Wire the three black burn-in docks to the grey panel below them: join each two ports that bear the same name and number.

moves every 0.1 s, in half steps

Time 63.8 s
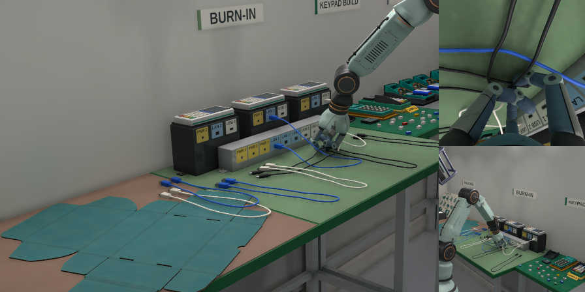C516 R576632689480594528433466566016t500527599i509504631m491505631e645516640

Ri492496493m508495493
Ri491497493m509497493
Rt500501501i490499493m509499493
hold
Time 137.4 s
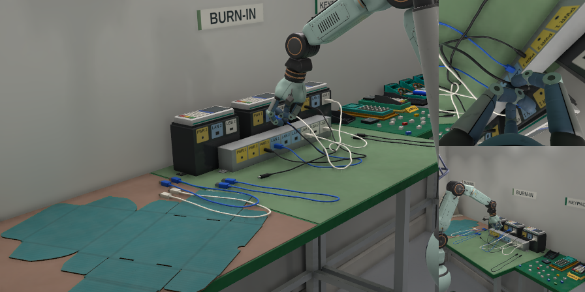C516 R541605676477595520428470562015t500528601i509502630m492502630e613509609

R471504544500520500500
R476508533500510500500
R484508519
R492504507
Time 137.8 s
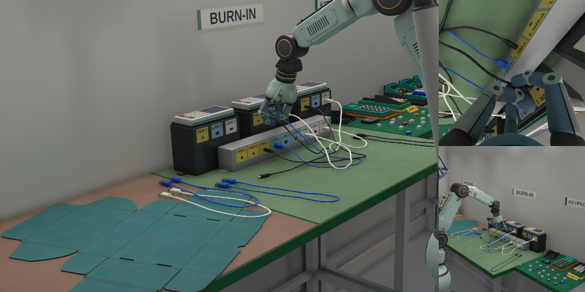C516 R537607682479596521432471567015t500528601i509502630m492502630e607513615

R497502501502500501500
R500500500
hold
hold
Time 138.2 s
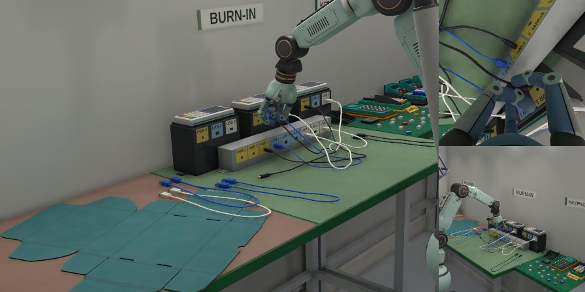C516 R536607683479595521432470567015t500528601i509502630m492502630e607513615

R500500500
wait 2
R496500505497500496500
R492502507495498496500
R491502509495498496500
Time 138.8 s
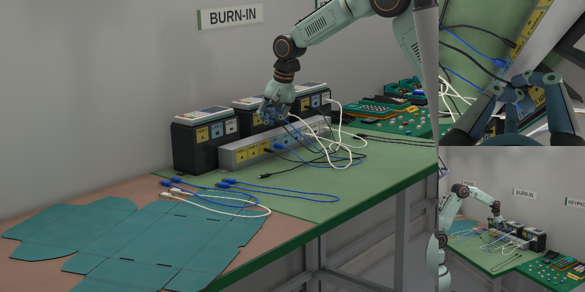C516 R536607683480596519431472567015t500528601i509502630m492502630e606514616

R494502508495498496500
hold
hold
hold
